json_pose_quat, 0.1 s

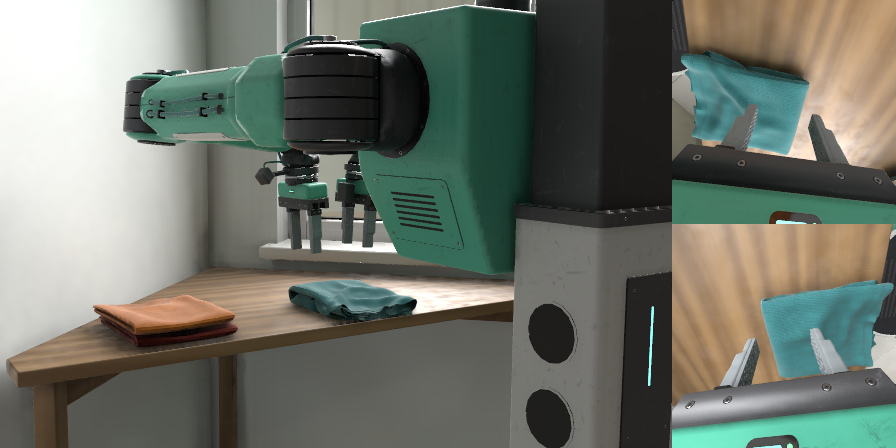R 620 -177 120, 0 7 -100, -100 1 0, 61. L 618 -54 119, -1 -7 -100, 100 0 -1, 61. Base. Camera -726 777 347, 83 -55 -12, -56 -83 1
{"right": {"position": [0.620, -0.177, 0.120], "rotation": [0.022, -0.705, 0.709, 0.025], "gripper": 0.061}, "left": {"position": [0.618, -0.054, 0.119], "rotation": [0.019, 0.707, 0.706, -0.028], "gripper": 0.061}, "base": [0.000, 0.000, 0.000]}

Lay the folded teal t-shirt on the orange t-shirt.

{"right": {"position": [0.646, -0.179, 0.113], "rotation": [0.024, -0.705, 0.709, 0.024]}, "left": {"position": [0.645, -0.055, 0.112], "rotation": [0.021, 0.707, 0.706, -0.026]}}
